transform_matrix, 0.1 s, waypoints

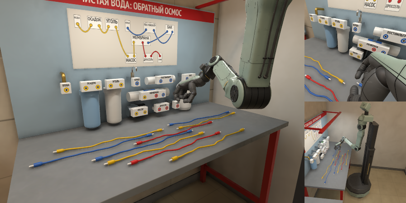R 462 -146 160, 1 46 -89, 100 -5 -2, 10, tips 22 36 129, 24 78 131, 8 52 89, -13 48 80. Base. Camera -85 604 396, 69 -68 -24, -70 -71 -1
matrix: 0.051 0.999 0.009 0.462 0.884 -0.050 0.465 -0.146 0.464 -0.015 -0.885 0.160; gripper: 0.010; thumb: 0.022 0.036 0.129; index: 0.024 0.078 0.131; middle: 0.008 0.052 0.089; ring: -0.013 0.048 0.080
base: 0.000 0.000 0.000

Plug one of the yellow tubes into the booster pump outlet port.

matrix: 0.051 0.999 0.011 0.461 0.884 -0.050 0.465 -0.147 0.465 -0.014 -0.885 0.160; middle: 0.008 0.052 0.090
base: 0.002 0.000 0.028
